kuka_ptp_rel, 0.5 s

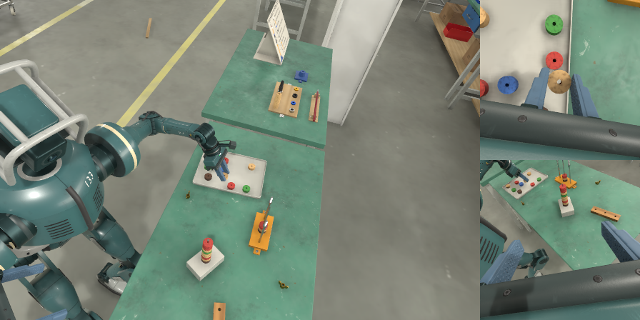R joints 49 68 6 129 -52 83 -7, 303 -199 354, 29 81 -50, 95 -31 4, 110. L joints -41 55 58 128 -114 87 16, 322 494 77, 47 9 -88, 19 -98 0, 31. Torso joints 260. Base. Camera 683 -264 1045, -26 64 -72, 86 50 14

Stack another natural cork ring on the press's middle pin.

R: PTP_REL {A1 -0.06, A2 0.01, A3 0.10, A4 0.01, A5 0.03, A6 0.01, A7 0.00}
L: PTP_REL {A1 8.97, A2 29.06, A3 -14.35, A4 -7.46, A5 7.02, A6 -6.15, A7 22.61}
L: GRIP(0.8)
